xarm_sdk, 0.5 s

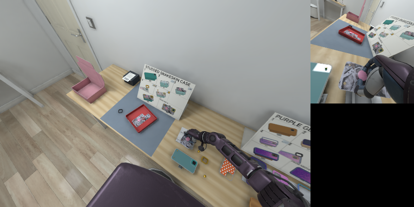R 422 1 66, -22 9 -97, 43 90 -1, 11, tips 14 22 90, 15 54 92, 6 37 56, -9 35 50, -18 34 45. Base. Camera 112 39 771, 49 34 -80, 56 -83 0
arm.set_servo_cartesian([422.3, 0.8, 65.6, -179.4, -14.0, 154.5])
arm.set_gripper_position(112)
arm.move_thumb(14.3, 22.4, 90.4)
arm.move_index(14.5, 54.4, 91.8)
arm.move_middle(5.7, 36.8, 56.2)
arm.move_ring(-8.6, 34.8, 50.0)
arm.move_little(-18.4, 34.5, 45.4)
base.move(0.0, 0.0, 0.0)

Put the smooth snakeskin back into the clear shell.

arm.set_servo_cartesian([393.8, -6.2, 66.0, -178.7, -14.1, 134.0])
arm.set_gripper_position(0)
arm.move_thumb(14.3, 27.0, 88.3)
arm.move_index(15.6, 46.8, 88.7)
arm.move_middle(5.7, 37.3, 53.6)
arm.move_ring(-8.5, 36.0, 47.0)
arm.move_little(-18.3, 34.4, 43.3)
base.move(-0.1, -0.1, 0.0)
